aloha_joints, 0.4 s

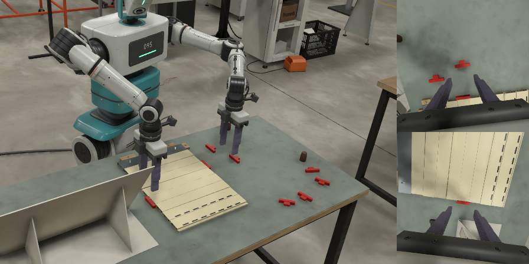R joints -45 136 21 99 -59 56 136, 462 -356 98, 0 0 -100, 94 -35 0, 65. L joints 85 12 -89 71 86 -88 128, 528 40 71, 0 0 -100, 93 -36 0, 65. Torso joints 393. Base. Camera 1228 -1304 1006, -46 73 -50, 82 57 8
[1.487, 0.213, -1.562, 1.246, 1.493, -1.533, 2.240, 0.50, -0.788, 2.377, 0.367, 1.723, -1.029, 0.980, 2.380, 0.50, 0.393, 0.000, 0.000, 0.000]

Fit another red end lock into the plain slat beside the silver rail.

[1.470, 0.252, -1.572, 1.217, 1.485, -1.510, 2.174, 0.50, -0.787, 2.377, 0.367, 1.723, -1.029, 0.981, 2.380, 0.50, 0.392, 0.000, 0.000, 0.000]
